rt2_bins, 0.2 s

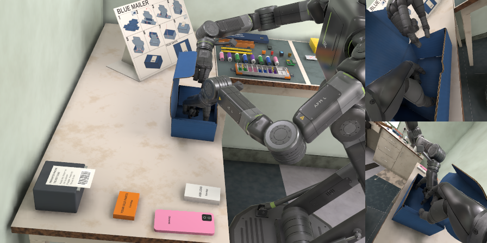R 442 -93 909, 1 34 -94, 6 94 34, 18, tips 18 29 123, 15 80 125, 6 44 74, -10 41 66, -22 39 59. L 452 25 837, 0 0 -100, -57 82 0, 50, tips 14 -3 125, 14 -93 126, 6 -44 73, -10 -40 65, -21 -40 58. Base. Camera 497 1343 1694, 0 -84 -55, -99 -6 9

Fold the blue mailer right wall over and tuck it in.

0 128 128 128 128 128 128 97 127 125 127 128 128 128 128 128 128 128 128 128 128 128 128 128 128 128 128 128 128 109 128 128 128 128 128 128 128 128 128 128 128 128 128 128 128 128 128 128
